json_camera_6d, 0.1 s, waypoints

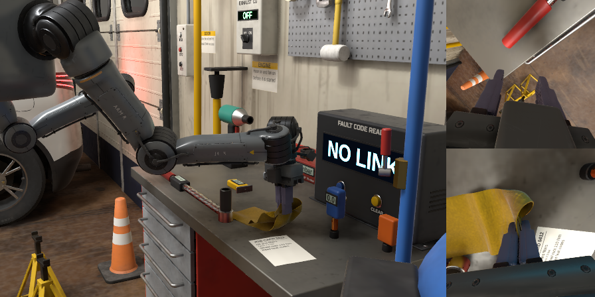R 161 158 1280, 4 98 17, 64 10 -76, 6. L -288 -30 1703, 17 83 53, -41 55 -73, 50. Base. Camera 493, 0 -98 -22
{"right": {"position": [0.161, 0.158, 1.280], "rotation": [0.768, -0.140, 0.625, 0.639, 0.101, -0.763], "gripper": 0.006}, "left": {"position": [-0.288, -0.030, 1.703], "rotation": [0.898, 0.089, -0.430, -0.405, 0.546, -0.733], "gripper": 0.050}, "base": [0.000, 0.000, 0.000]}

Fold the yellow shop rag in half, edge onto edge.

{"right": {"position": [0.156, 0.146, 1.288], "rotation": [0.769, -0.145, 0.623, 0.638, 0.103, -0.763], "gripper": 0.002}, "left": {"position": [-0.288, -0.030, 1.704], "rotation": [0.898, 0.089, -0.430, -0.405, 0.546, -0.733], "gripper": 0.050}, "base": [0.000, 0.000, 0.000]}
